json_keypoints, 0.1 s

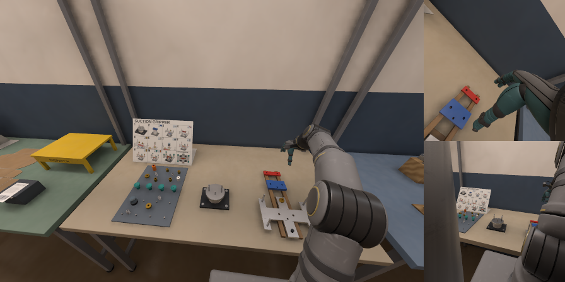R 585 -136 229, -1 0 -100, 100 1 -1, 81, tips 13 -10 103, 18 89 104, 3 90 105. Base. Camera 28 167 680, 82 9 -57, 11 -99 0
{"arm": {"points": [585.8, -135.6, 349.3, 534.5, -136.1, 229.7, 635.1, -135.0, 228.9], "thumb": [12.6, -10.4, 103.3], "index": [17.8, 89.0, 104.3], "middle": [3.4, 89.6, 105.3]}, "base": [0.0, 0.0, 0.000]}

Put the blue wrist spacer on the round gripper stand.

{"arm": {"points": [584.6, -143.5, 348.0, 534.4, -143.5, 228.0, 635.0, -143.3, 228.1]}, "base": [0.1, -0.2, 0.000]}
